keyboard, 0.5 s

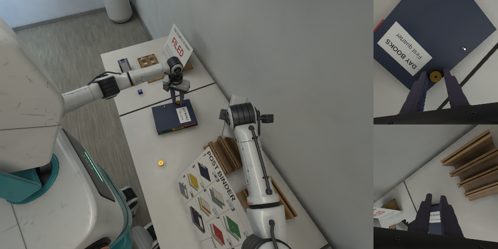R 155 605 393, 9 84 53, -22 54 -81, 18. L -58 834 650, 0 100 0, -94 0 34, 34. Base. Camera 887, -1 86 51, 100 1 0

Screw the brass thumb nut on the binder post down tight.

L> q57
